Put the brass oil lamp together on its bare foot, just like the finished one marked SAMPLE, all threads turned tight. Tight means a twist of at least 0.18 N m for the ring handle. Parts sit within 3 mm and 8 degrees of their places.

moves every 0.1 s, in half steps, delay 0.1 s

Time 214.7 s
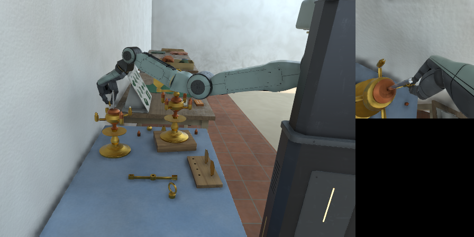C520 R420593545501598521401498515000t519543648i522567651m508554576r486551568e526554498

R491506496
Rt503513496
Rt503509498i501489496m500501499r500500499
Rt503506498i501492497
Rm500500501r500500501
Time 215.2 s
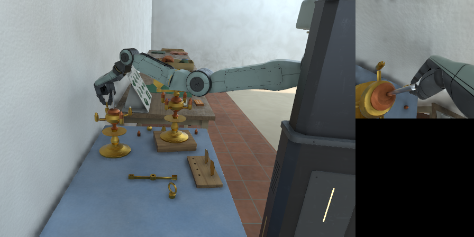C520 R418594545500598521401497515000t519542649i522567650m508554575r486551567e526553498

hold
R498502500t501508498m500499502
hold
hold
hold
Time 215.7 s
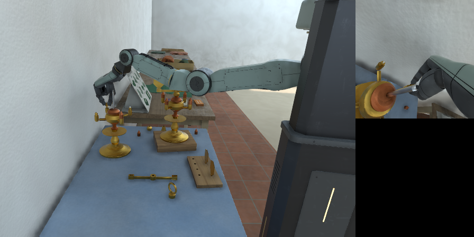C520 R418594545500598521401497515000t520541649i522567650m508553577r486551569e526553498

R500502498507500496500
R499506496511500496500
R497510496507500496500t502509498
R500512500t502508498
R500506500502500500500
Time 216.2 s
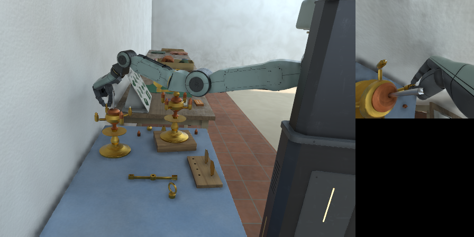C520 R418596545503596526401499514000t520542649i522567650m508553577r486551569e525553496

hold
hold
hold
hold
R502504502t500504499i500496499
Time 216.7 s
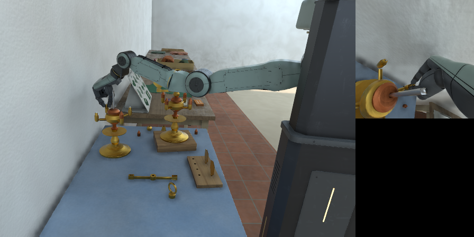C520 R418596545502596527401498514000t520542649i522567650m508553577r486551569e525553496

R502508500t499500500i500499500
R500506500t500499500i500501500
hold
Rt501499500i500501500
Ri500501500
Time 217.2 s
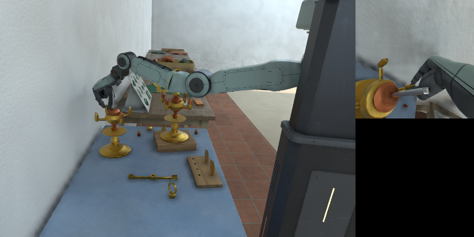C520 R418597545502596527401498514002t520540649i522568651m508553578r486551569e525554496

Rt500495500i499506500
R502498500t500492500i499510500m500498504r500498505
R502486500t499490500i498512500m500498505r500497508
R500470500t500490500i498512500m500500509r500497508
R505442503494496501500t500490500i499511500m500501507r500499506
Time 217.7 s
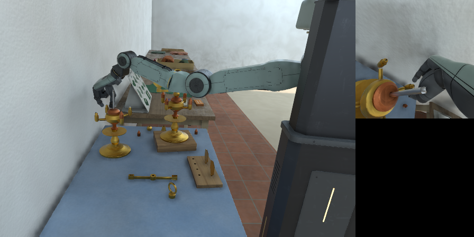C520 R418594545502596527401498514018t519529649i520581651m508552583r486548576e525553496

R511420502490494502500t500491499i499509499m499501505
R515406493488494502500t500495500m499500503
R516402476488494500500t500498500r500500501
R516400468488494500500
R516400466488494500500
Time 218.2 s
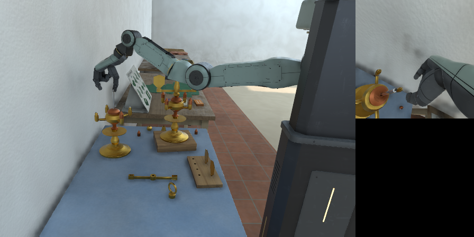C520 R421570540499598518400498509031t519522649i520590650m508552589r486548579e525546499

R518402466488492500500
R518402466486492501500
R516404468486492501500
R516408468487492498500
R513428475489494498500
